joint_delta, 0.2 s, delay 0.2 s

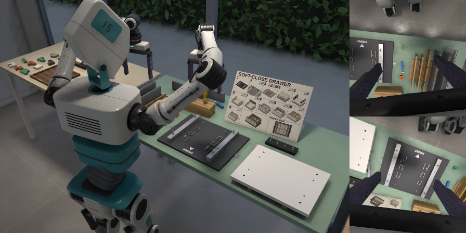R joints -9 133 29 98 -45 97 -151, 374 -341 361, 0 0 -100, 5 100 0, 128. L joints 130 13 -90 84 128 -102 76, 373 10 367, 0 0 -100, 0 100 0, 128. Torso joints 396. Base. Camera -783 -756 1027, 74 37 -56, 42 -91 -4

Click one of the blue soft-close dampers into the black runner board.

R556417388664422401702500
